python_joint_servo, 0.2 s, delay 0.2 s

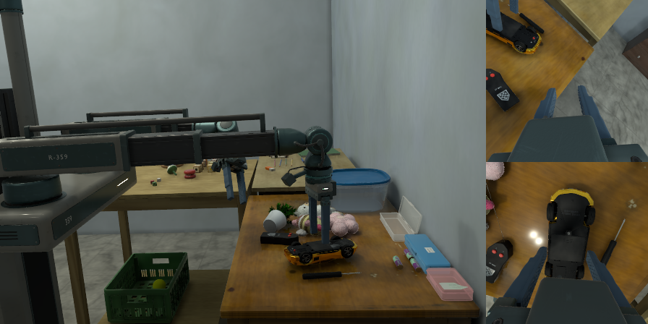R joints -4 149 158 0 -90 -14, 756 -118 823, 0 0 -100, 31 -95 0, 62. L joints -4 29 29 46 -79 -41, 542 -31 898, 14 -71 -69, -68 -57 46, 34. Torso joints 573. Camera 672 -1139 1227, -9 97 -20, 99 8 -6
right.servo_j([-0.073, 0.149, 0.158, 0.002, -1.573, -0.247])
right.gripper.move(0.062)
left.servo_j([-0.068, 0.029, 0.029, 0.799, -1.380, -0.707])
left.gripper.move(0.034)
torso.move(0.573)

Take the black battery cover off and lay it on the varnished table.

left.servo_j([-0.067, 0.029, 0.029, 0.803, -1.380, -0.708])
torso.move(0.570)
